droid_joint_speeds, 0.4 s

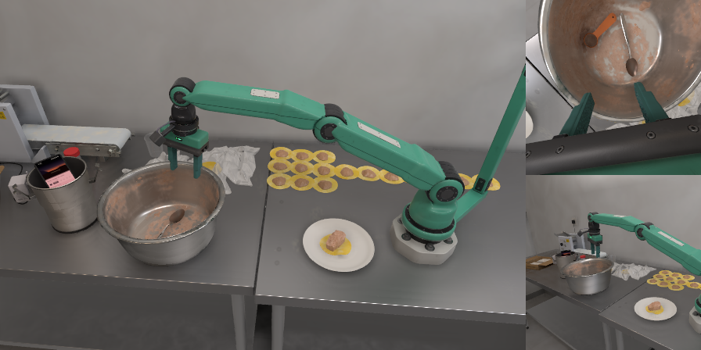R joints -46 57 26 91 109, 455 476 234, 8 8 -99, 88 46 10, 60. Camera -291 827 822, 61 -50 -61, -64 -77 -1

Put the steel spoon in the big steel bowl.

done
